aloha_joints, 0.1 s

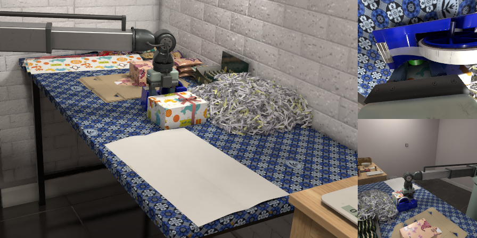R joints 63 89 223 225 0 -89 78, 478 -845 26, 0 0 -100, 63 -78 0, 52. Camera -983 -1288 597, 90 23 -37, 27 -96 6
[1.103, 1.554, 0.223, 0.225, 0.006, -1.556, 1.361, 0.55]

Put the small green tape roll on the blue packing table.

[1.103, 1.554, 0.223, 0.225, 0.006, -1.557, 1.361, 0.50]
